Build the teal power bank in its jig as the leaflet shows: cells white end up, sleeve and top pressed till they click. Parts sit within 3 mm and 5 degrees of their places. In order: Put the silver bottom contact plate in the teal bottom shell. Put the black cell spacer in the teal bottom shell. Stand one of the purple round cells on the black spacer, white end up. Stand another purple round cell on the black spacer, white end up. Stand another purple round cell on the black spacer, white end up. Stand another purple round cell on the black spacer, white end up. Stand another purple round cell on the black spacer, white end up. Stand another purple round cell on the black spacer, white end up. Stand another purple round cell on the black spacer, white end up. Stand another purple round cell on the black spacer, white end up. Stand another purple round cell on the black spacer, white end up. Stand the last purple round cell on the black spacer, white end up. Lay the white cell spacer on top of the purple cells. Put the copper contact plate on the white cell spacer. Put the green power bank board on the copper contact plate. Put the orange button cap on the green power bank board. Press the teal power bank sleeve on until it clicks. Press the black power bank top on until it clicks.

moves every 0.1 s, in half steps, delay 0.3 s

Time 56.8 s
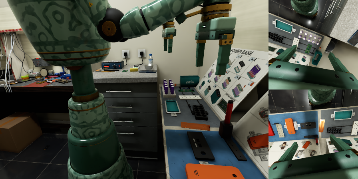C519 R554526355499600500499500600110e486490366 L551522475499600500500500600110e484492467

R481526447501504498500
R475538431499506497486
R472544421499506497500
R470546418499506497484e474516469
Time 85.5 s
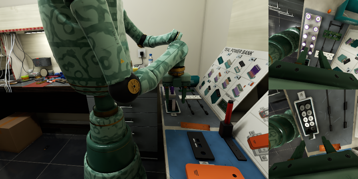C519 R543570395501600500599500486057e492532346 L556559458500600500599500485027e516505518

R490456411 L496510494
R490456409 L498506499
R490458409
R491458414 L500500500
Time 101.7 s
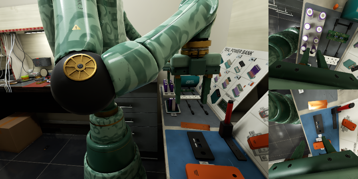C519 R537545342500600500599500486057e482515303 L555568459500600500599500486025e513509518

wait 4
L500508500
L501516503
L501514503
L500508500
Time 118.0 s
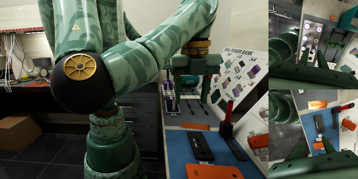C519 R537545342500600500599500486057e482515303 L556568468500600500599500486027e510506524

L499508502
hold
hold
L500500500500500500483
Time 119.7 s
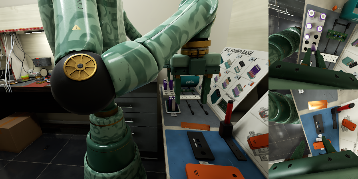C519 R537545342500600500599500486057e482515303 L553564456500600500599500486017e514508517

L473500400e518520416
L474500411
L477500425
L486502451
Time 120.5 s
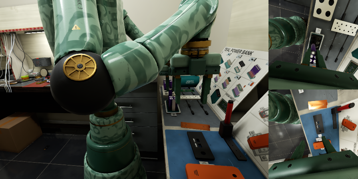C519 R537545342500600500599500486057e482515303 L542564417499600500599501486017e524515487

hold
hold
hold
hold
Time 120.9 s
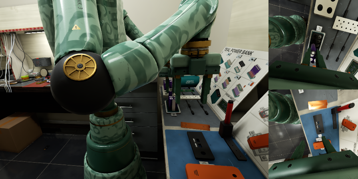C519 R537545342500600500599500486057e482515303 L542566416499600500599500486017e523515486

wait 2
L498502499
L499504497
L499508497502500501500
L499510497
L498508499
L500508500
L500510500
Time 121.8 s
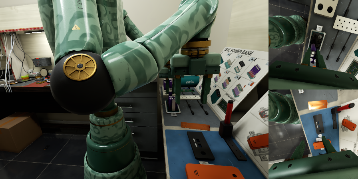C519 R537545342500600500599500486057e482515303 L542567415499600500599501486017e523516485

L500508500
L499508502
L499508502
L500506500
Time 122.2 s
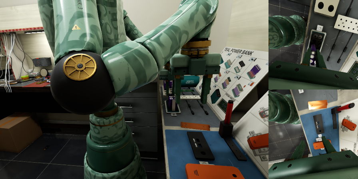C519 R537545342500600500599500486057e482515303 L542569415499600501599501486017e522516484

hold
hold
L498500499500500500510
L498500499500500500508
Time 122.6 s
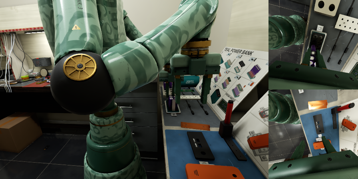C519 R537545342500600500599500486057e482515303 L542571415499600501599501486017e522517484

hold
L499500502
L499498502
L500482504500502500500
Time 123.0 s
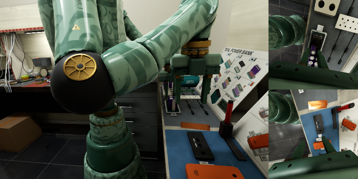C519 R537545342500600500599500486057e482515303 L542571415499600501599501486025e522517484

L503468514500504500500
L504474541500508500500
L507488566500514500500e490494561
L510496589500520500500e480494578
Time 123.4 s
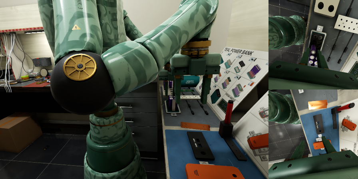C519 R537545342500600500599500486057e482515303 L542568416499600501599501485025e522516485

L509500602500524500500
L511500607500524500500
L513500609500524500503
L511500609500524500500
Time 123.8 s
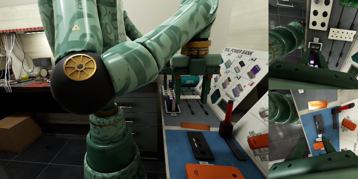C519 R537545342500600500599500486057e482515303 L543566429500600500597501475025e521514497

L510500604500522500500
L510500591500520500500
L508500575500518500500
L506506548502512501500
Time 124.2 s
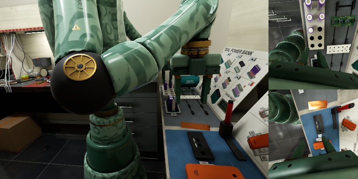C519 R537545342500600500599500486057e482515303 L546566456500600500590500455028e513509518

L504512528502506501500
L502512512
L501508503
hold
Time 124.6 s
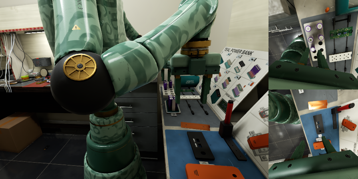C519 R537545342500600500599500486057e482515303 L548567469500600500584500445028e507503528

hold
hold
hold
hold
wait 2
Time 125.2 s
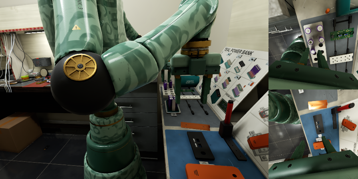C519 R537545342500600500599500486057e482515303 L548568470500600500584500445028e506503529

L499508502e493508497
L498516504
L499516502
L502508501
L500504500
hold
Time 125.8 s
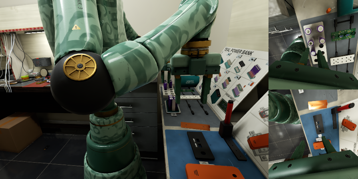C519 R537545342500600500599500486057e482515303 L548571471500600500584500445028e505505528

hold
L498498499500500500483
hold
hold
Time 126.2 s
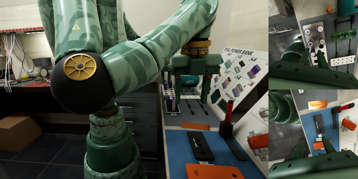C519 R537545342500600500599500486057e482515303 L548572471500600500584500445028e505505528

hold
L500496500
L500482500500500500490
L500466496
L500464465500506500500
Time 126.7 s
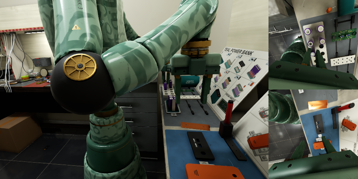C519 R537545342500600500599500486057e482515303 L548571471500600500584500445017e505505528

L499474430500514500500
L502484408500518500500
L502492397500518500500
L501498394500518500500
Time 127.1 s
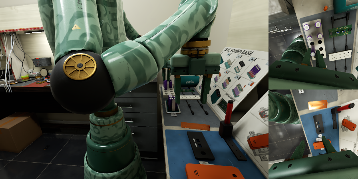C519 R537545342500600500599500486057e482515303 L548565466500600500582500442017e508504527

L499500393498520499500
L499498393498520499500e534522410
L501498394498518499500e529518406
L500500407498516499500e522510416
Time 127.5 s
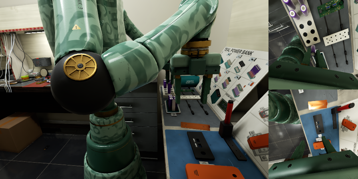C519 R537545342500600500599500486057e482515303 L549564443500600500573501431017e518509511

L500500422498514499500e517504429
L500502448498510499500e508502451
L499504471500506500500e501504472
L498506488e498504488
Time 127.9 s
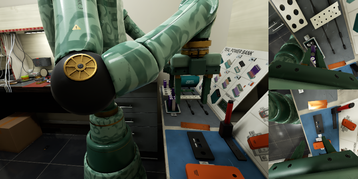C519 R537545342500600500599500486057e482515303 L549564421499600500563500422017e525512492

L501506498
hold
hold
hold
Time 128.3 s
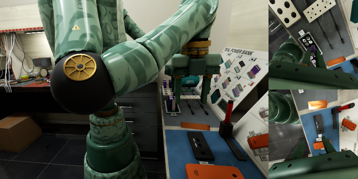C519 R537545342500600500599500486057e482515303 L549565415499600500560500420017e526513484

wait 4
L498502499
L496504498502500501500
L494506498
L496508498
L498510499499500502500
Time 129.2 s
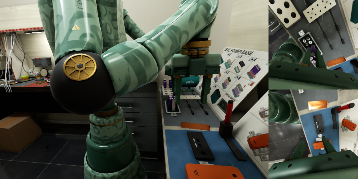C519 R537545342500600500599500486057e482515303 L549566415499600500560500420017e526513484

L500508500
L500508500
L500510500
L498508499
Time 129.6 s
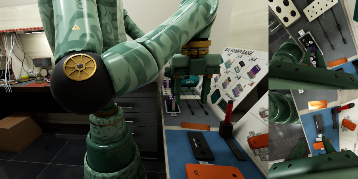C519 R537545342500600500599500486057e482515303 L548568415498600501560501420017e525514483

L498508499
L500506500
L499502502
hold
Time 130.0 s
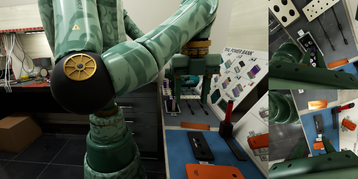C519 R537545342500600500599500486057e482515303 L548570415498600500560502420017e525514483

hold
L500500500500500500510
L500500500500500500508
L500496500
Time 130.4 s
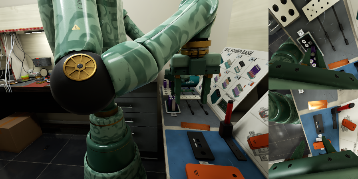C519 R537545342500600500599500486057e482515303 L548571415498600500560501420017e524515483

L499480502
L501466509501496498500
L504470536500486500500
L510484565500478500500
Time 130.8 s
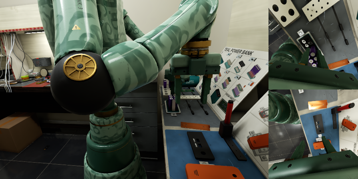C519 R537545342500600500599500486057e482515303 L548571415498600500560501420025e524515483

L513494583500470500500
L512500594500466500500
L514500601500464500500e470492581
L514500601500462500500e466490577
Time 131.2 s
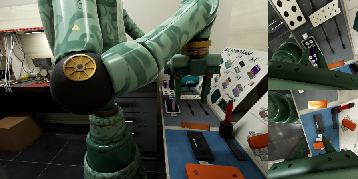C519 R537545342500600500599500486057e482515303 L549565423499600500567501426025e525512491

L514500601500462500500
L514500601502464501500
L515500599502464501500
L513500597501464498500
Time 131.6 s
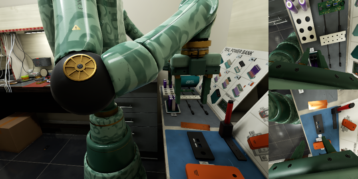C519 R537545342500600500599500486057e482515303 L553565444499600499585500447025e519510509

L513500588501468498500
L510502569500476500500
L506510544500484500500
L502516520
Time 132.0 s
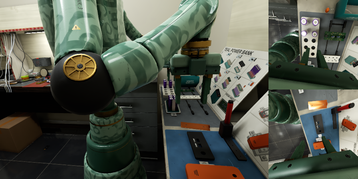C519 R537545342500600500599500486057e482515303 L556565466500600500596500473025e512505524

L501514507
L499508502
L498504499500498500500
hold
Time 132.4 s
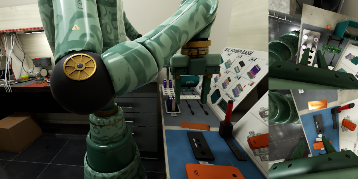C519 R537545342500600500599500486057e482515303 L557567477500600499599500485025e508502529

hold
hold
hold
hold
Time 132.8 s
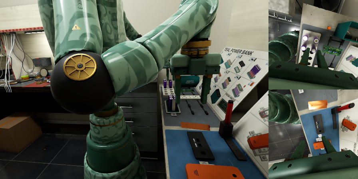C519 R537545342500600500599500486057e482515303 L557568477500600500599500486025e507503529

hold
L501508503
L501518503
L502516501
L500508500
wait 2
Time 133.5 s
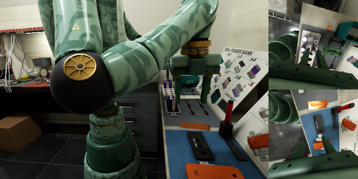C519 R537545342500600500599500486057e482515303 L558571477500600500599500486025e507504528

L499500502500500500486
hold
L500500500
hold
L500496500
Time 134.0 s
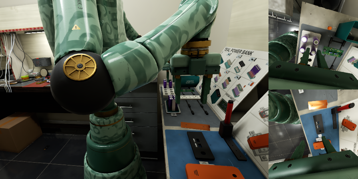C519 R537545342500600500599500486057e482515303 L558572477500600500599500486025e507504528

L500480500
L499464493500500500490
L490464463
L480474429e522516468
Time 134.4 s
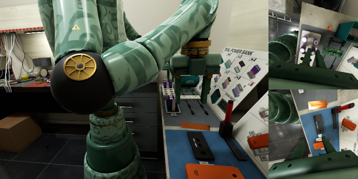C519 R537545342500600500599500486057e482515303 L558571477500600500599500486017e507504528

L474484407
L472494397
L471498393
L471500393499502502500
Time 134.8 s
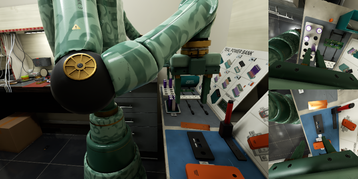C519 R537545342500600500599500486057e482515303 L555564467500600500599500486017e510504526

L471500393
L472500397
L473500404e520522422
L478500419e512518431
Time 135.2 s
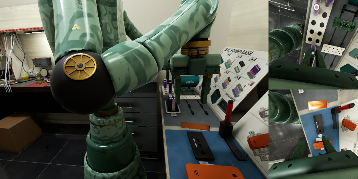C519 R537545342500600500599500486057e482515303 L549564446499600500599501486017e518510511

L483502443
L490504468
L495506487
L499506497
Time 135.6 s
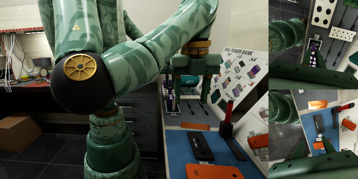C519 R537545342500600500599500486057e482515303 L543564424499600500599501485017e522514494

hold
hold
hold
hold
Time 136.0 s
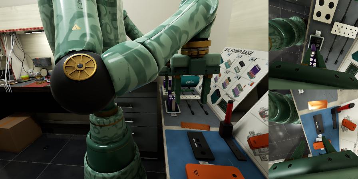C519 R537545342500600500599500486057e482515303 L542566421499600500599501485017e523515490

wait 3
L500502500
L500506500499500502500
L499508497
L499508497
L500508500
L500508500
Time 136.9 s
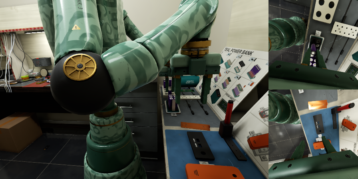C519 R537545342500600500599500486057e482515303 L542566421499600499599501485017e522515490

L500508500
L500508500
L499508502
L499508502
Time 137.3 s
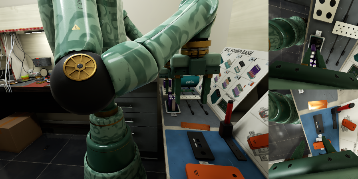C519 R537545342500600500599500486057e482515303 L542568420498600499599502485017e522516490

L500506500
L498504499
hold
hold
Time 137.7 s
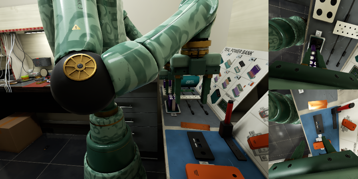C519 R537545342500600500599500486057e482515303 L543570421498600499599502485017e521517490

L498500499500500500510
L500500500500500500508
hold
hold
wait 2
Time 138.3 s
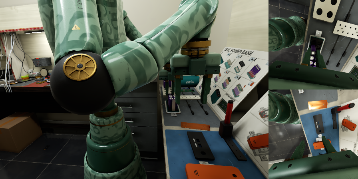C519 R537545342500600500599500486057e482515303 L542571420499600499599501485017e521517490

L498490504
L499470508
L504462532500506500500
L508470568502516501500
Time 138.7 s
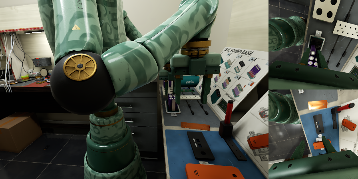C519 R537545342500600500599500486057e482515303 L543571420498600499599501485025e521517490

L510480595502520501500e483482582
L510490604500522500500
L511498609500524500500
L513500609501524498500
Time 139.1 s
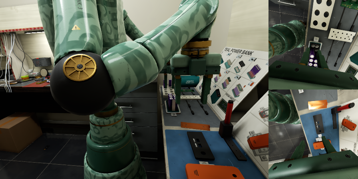C519 R537545342500600500599500486057e482515303 L544564431499600500597501478025e522513498

L513500609501522498503
L513500609500522500500
L511504602502522501500
L510510591503520499500
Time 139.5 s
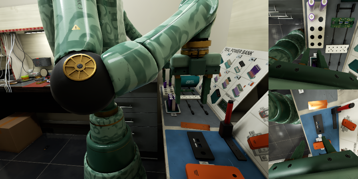C519 R537545342500600500599500486057e482515303 L547563455500600499592500461025e514508517

L507516566501514498500
L504520536500508500500
L502518516
L500512504
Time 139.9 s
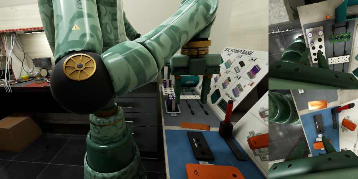C519 R537545342500600500599500486057e482515303 L549565476500600500585500447028e505501531

hold
hold
L500500500
hold
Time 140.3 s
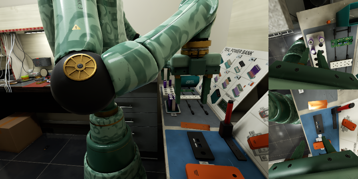C519 R537545342500600500599500486057e482515303 L549568479500600500584500445028e503500533

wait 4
L500508500e493510495
L501516503
L499516502
L499510502
hold
